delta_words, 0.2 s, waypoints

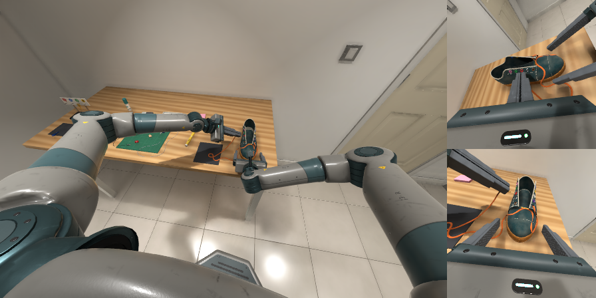R 133 612 503, 11 46 88, 99 0 -12, 118. L 80 552 592, 79 55 28, 2 43 -90, 1. Camera 650, 0 75 66, 100 0 0

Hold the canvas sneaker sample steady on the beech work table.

R right 1 down 13 away 10 tipaway 0 L right 5 down 1 near 2 cw 1 close 1
